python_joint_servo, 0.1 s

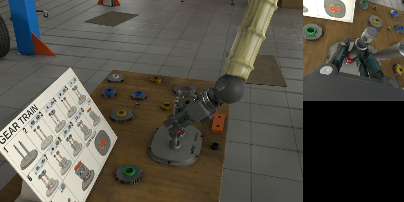R joints 141 -1 29 114 -101 -47 -47, 777 -49 106, 64 -31 -70, -45 -90 -1, 28. Torso joints 511. Base. Camera 885 859 688, -3 -88 -48, -100 3 1
arm.servo_j([2.468, -0.024, 0.501, 1.985, -1.754, -0.825, -0.828])
arm.gripper.move(0.028)
torso.move(0.511)
base.move(0.000, 0.000, 0.000)

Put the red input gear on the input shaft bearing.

arm.servo_j([2.429, -0.037, 0.490, 1.987, -1.807, -0.827, -0.768])
arm.gripper.move(0.017)
